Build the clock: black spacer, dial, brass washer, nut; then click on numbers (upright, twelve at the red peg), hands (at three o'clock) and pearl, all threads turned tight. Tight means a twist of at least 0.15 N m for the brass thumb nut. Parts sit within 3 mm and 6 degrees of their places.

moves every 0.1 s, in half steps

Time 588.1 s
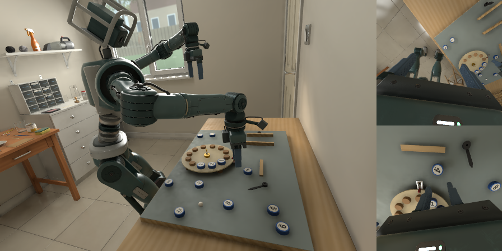C521 R533599402500600500495500400038e468533365 L504535503500600500537500407110e463499563

R547520493
R525510497
R511502500
hold
hold
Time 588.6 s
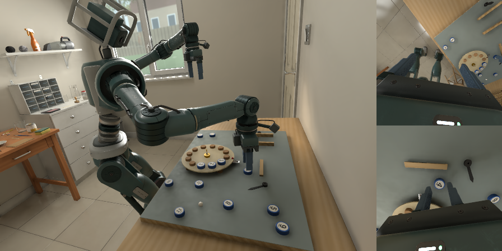C521 R539602401500600500496500400038e471544370 L504535503500600500537500407110e463499563

hold
hold
R499514499499498501500
R499526499
R500528500
R500524500
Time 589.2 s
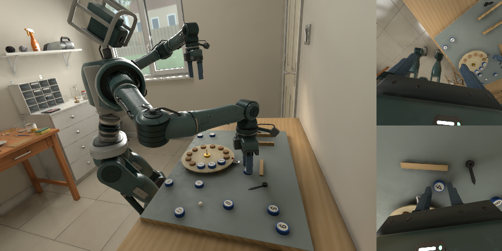C521 R539606401499600499497499400038e472546370 L504535503500600500537500407110e463499563

R500516500
hold
hold
R500500500499500499462
hold
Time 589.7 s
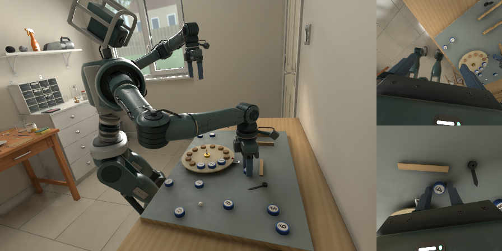C521 R539608401500600499496499400038e471546370 L504535503500600500536500407110e463499563

hold
hold
hold
hold
R499478501500498500500
R494458503500492500500
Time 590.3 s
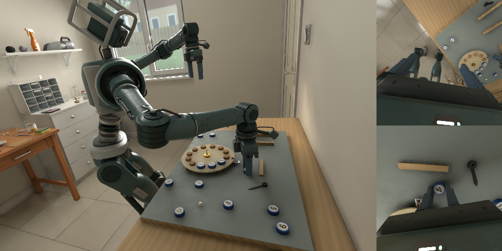C521 R539607401500600499497499400029e471545370 L504536503500600500537500407110e463499563

R475446505501470501500
R452450511501444501500
R435468517501424501500
R425488521501412501500
R421500522501408501500
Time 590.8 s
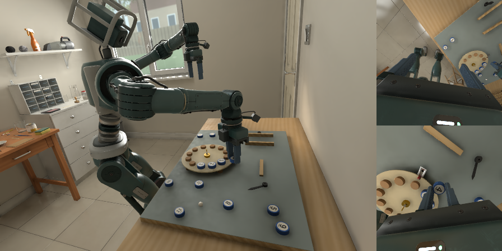C521 R526597405500600499549499413029e467521364 L504535503500600500537500407110e463499563

R421500522501406501500
R419500521501406501500
R419500521501408501500
R421500522501408501500
R423500522500408503500
